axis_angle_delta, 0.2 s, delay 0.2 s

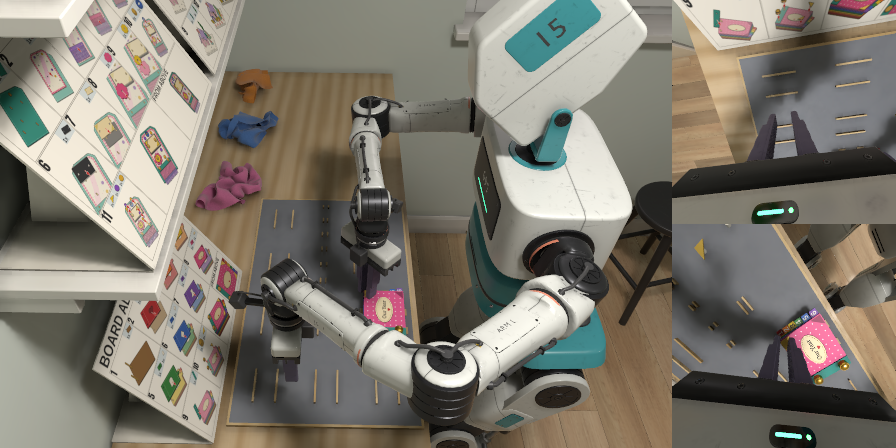R 359 29 855, 0 0 -100, -70 71 0, 14. L 507 246 884, 0 0 -100, 1 -100 0, 27. Base. Camera 417 828 1863, 1 -70 -71, -100 -2 1

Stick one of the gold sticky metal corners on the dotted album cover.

right position: 0.0 0.0 0.0; gripper: 2.9
left position: 0.0 0.0 0.0
base: 0.0 0.0 0.0
